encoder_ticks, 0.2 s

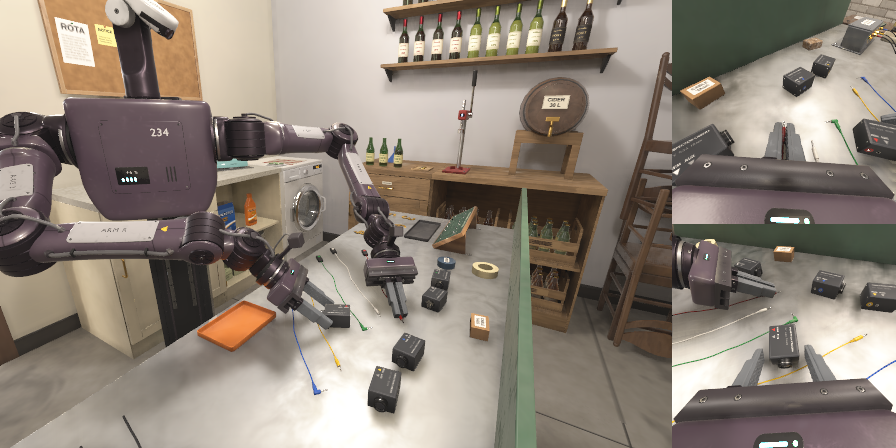R joints 61 -7 -85 76 -32 -29 -106, 438 328 23, 29 71 -64, 92 -38 0, 58. L joints 93 107 -128 107 1 7 -107, 474 479 15, 84 -18 -52, -21 -98 0, 5. Torso joints 692. Camera 967 155 400, -89 33 -32, 34 94 1
2742,1966,1075,2913,1679,1715,842,58,3108,3266,587,3268,2054,2126,828,5,692

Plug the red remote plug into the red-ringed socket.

2742,1965,1075,2912,1678,1716,841,18,3108,3265,587,3267,2054,2126,828,0,692
